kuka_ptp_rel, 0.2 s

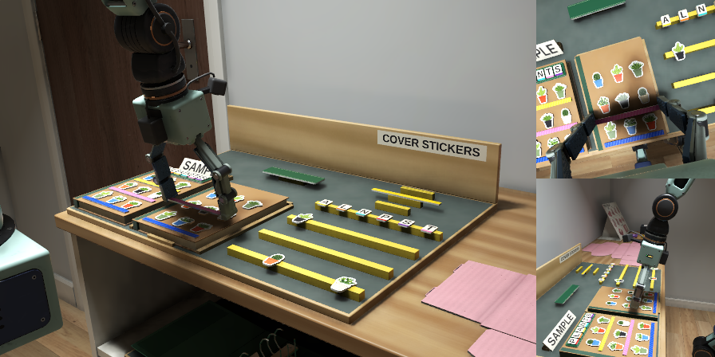R joints -36 28 -16 128 16 14 2, 434 149 51, 21 3 -98, 10 -99 0, 123. Torso joints 345. Camera -84 -603 400, 63 71 -33, 73 -68 -6

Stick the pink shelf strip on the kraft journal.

PTP_REL {A1 0.17, A2 0.26, A3 0.22, A4 0.03, A5 0.11, A6 -0.31, A7 -0.08}
GRIP(120.6)
